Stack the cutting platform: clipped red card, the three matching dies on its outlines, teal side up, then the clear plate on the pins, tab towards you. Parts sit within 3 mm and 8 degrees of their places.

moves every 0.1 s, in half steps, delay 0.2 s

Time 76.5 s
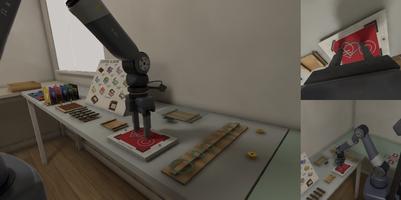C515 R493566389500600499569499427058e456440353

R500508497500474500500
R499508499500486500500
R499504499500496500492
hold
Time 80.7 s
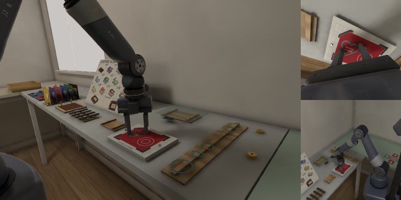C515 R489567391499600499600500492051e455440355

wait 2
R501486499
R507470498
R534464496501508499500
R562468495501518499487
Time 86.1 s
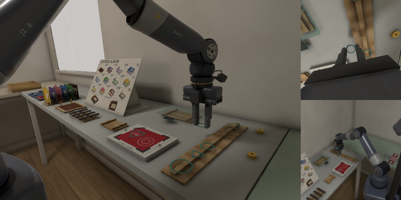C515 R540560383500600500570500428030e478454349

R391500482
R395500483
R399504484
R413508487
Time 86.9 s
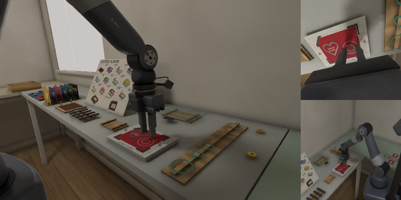C515 R498562377500600500570499428030e457437346

hold
hold
hold
hold
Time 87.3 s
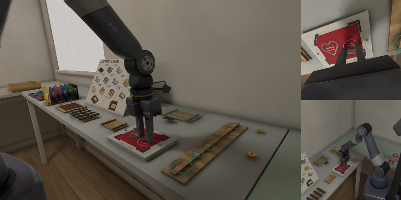C515 R497565377500600499570500428030e458437347

hold
R500506497
R500512497
R500512497
R499506499500500500506
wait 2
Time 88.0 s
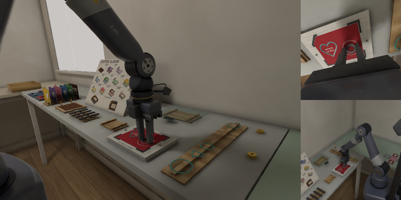C515 R497567376500600499570500428030e459438347

hold
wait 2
R500484497
R504470493
R518468473
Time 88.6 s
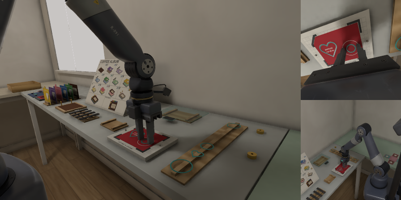C515 R497567376500600499570500428036e459438347

R534472450500500500531
R548482429
R554494422
R556500418
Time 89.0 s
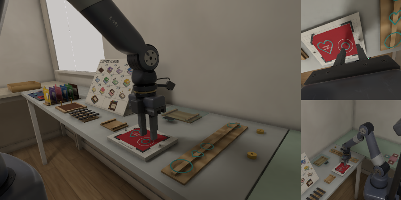C515 R502561369500600500570500428043e458435340

R554500419
R552502425
R546506434
R530514454
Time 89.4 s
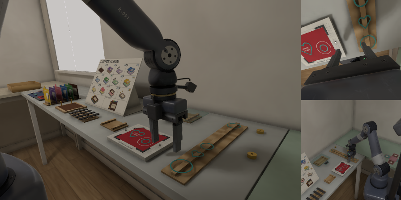C515 R512560353499600500570500428067e463436333

R515518476
R507514490
hold
hold
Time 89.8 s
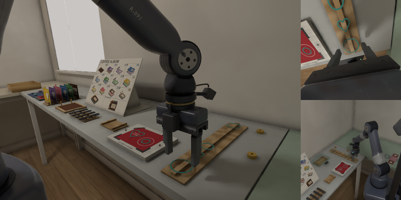C515 R520564343499600500570500428067e469439329

hold
hold
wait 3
R497506500500500500497
R496514502
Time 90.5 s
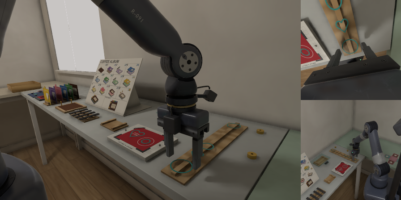C515 R520564343500600500570500428067e469439329

R496520502
R496518502
R497510500
R500504500
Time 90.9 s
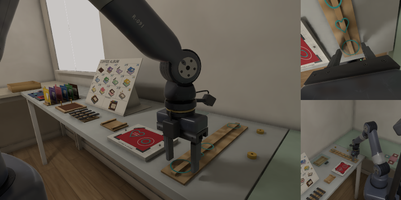C515 R519567343499600499570500428064e470440330

R500500500500500500497
hold
R499500499500500500497
hold
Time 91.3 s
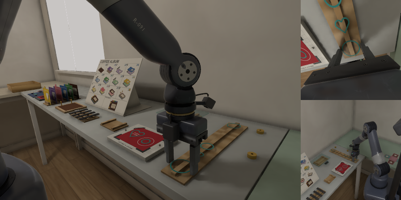C515 R519568343499600499570500428061e471441330

R499500499501500499497
R500498500
R500498500500500500497
hold
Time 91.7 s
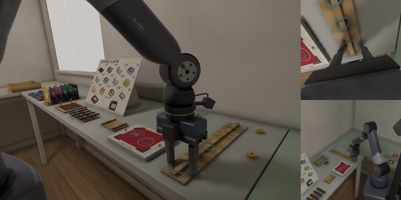C515 R519568343500600500570500428055e471441330

hold
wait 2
R497484500
R495468506
R481462526
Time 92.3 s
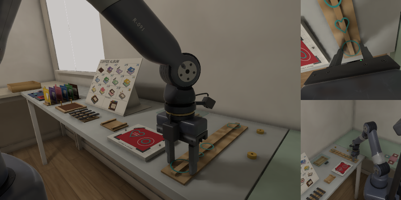C515 R519568343500600500570500428055e471441330

R466466548
R452478568
R444492579
R440500584
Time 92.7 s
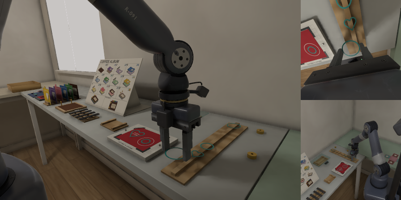C515 R515561349500600500570500428055e465437331

R444500579
R448504575
R454510564
R470520540
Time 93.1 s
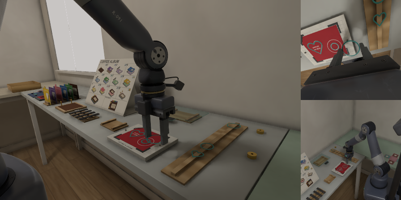C515 R503560366500600499570499428055e458435340

R485524519
R495516506
hold
hold
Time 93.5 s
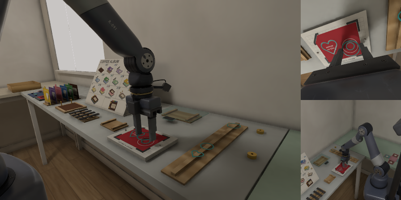C515 R496565376500600499570499428055e457437346

hold
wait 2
R500506500
R500514500
R500512500
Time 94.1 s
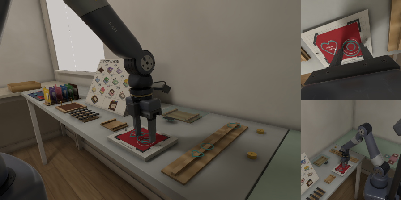C515 R496565376500600499570500428055e458437346

R500506497500500500507
hold
hold
hold
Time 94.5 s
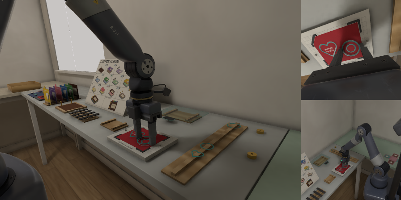C515 R497567376500600499570500428059e459438347

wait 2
R500484500
R503468506
R512460528
R526464554500500500506
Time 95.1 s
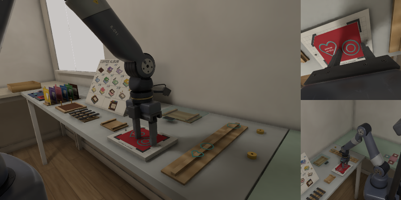C515 R497566376500600499570500428062e458438347

R535478574
R541492588
R544500591
R544500591
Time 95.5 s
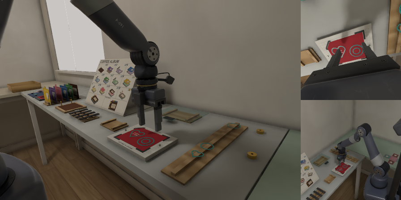C515 R503559389500600499570500428068e459441352

R542498589
R542498589
R539500584
R535504571
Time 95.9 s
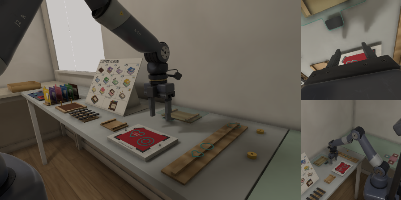C515 R511559407500600499570499428068e463449360

R524512550
R513520527
R506512511
R501502501
